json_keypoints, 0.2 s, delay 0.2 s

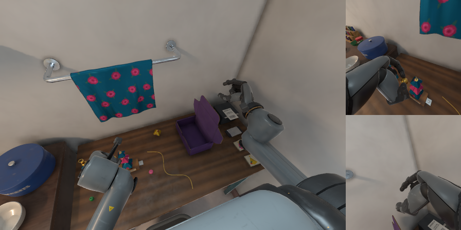R 484 -381 1132, 85 32 -43, 50 -75 43, 19, tips 17 22 123, 26 71 125, 6 44 75, -13 41 67. L 425 122 959, 27 -33 -91, -59 -80 11, 7, tips 17 -29 107, 25 -60 109, 6 -45 65, -13 -42 58. Base. Camera 124 -26 1492, 62 -22 -75, -33 -94 0
{"right": {"points": [382.3, -418.9, 1183.3, 473.9, -366.1, 1123.3, 493.5, -395.4, 1140.2], "thumb": [16.5, 21.7, 123.4], "index": [25.7, 71.0, 125.0], "middle": [5.6, 43.7, 74.9], "ring": [-13.1, 40.6, 66.7]}, "left": {"points": [392.3, 160.9, 1067.3, 416.8, 111.3, 960.0, 432.5, 132.4, 957.1], "thumb": [17.3, -29.4, 107.3], "index": [25.1, -59.9, 109.1], "middle": [5.6, -44.9, 65.3], "ring": [-13.4, -41.9, 58.3]}, "base": [0.0, 0.0, 0.000]}

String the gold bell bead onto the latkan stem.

{"right": {"points": [382.0, -419.0, 1183.7, 473.6, -366.1, 1123.7, 493.3, -395.5, 1140.7], "thumb": [16.6, 21.8, 123.4], "index": [25.8, 70.7, 125.0], "middle": [5.6, 43.8, 74.4], "ring": [-13.2, 40.8, 66.2]}, "left": {"points": [402.1, 156.9, 1080.2, 429.1, 110.9, 972.3, 440.8, 127.0, 970.2], "thumb": [18.4, -33.4, 105.7], "index": [25.1, -55.6, 107.1], "middle": [5.6, -44.4, 65.5], "ring": [-13.3, -42.0, 58.2]}, "base": [0.1, 0.0, 0.000]}
